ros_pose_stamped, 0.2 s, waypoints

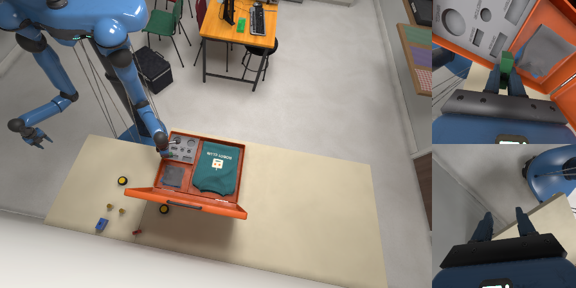R 413 -318 139, 0 0 -100, -87 50 0, 50. L 327 429 121, 0 0 -100, 95 32 0, 21. Base. Camera 794 766 1377, -43 -3 -90, -18 98 5
right_pose: {position: {x: 0.4132, y: -0.3179, z: 0.1390}, orientation: {x: 0.501, y: -0.866, z: 0.001, w: 0.002}}
right_gripper: {position: 0.0500}
left_pose: {position: {x: 0.3270, y: 0.4290, z: 0.1206}, orientation: {x: 0.584, y: 0.812, z: -0.001, w: 0.003}}
left_gripper: {position: 0.0210}
base: {forward: 0.0000, left: 0.0000, turn_left: 0.000}

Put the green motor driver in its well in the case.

right_pose: {position: {x: 0.4135, y: -0.3177, z: 0.1391}, orientation: {x: 0.503, y: -0.864, z: 0.002, w: 0.003}}
left_pose: {position: {x: 0.3085, y: 0.4413, z: 0.1138}, orientation: {x: 0.627, y: 0.779, z: -0.001, w: 0.000}}
left_gripper: {position: 0.0000}
base: {forward: 0.0004, left: -0.0005, turn_left: 0.000}
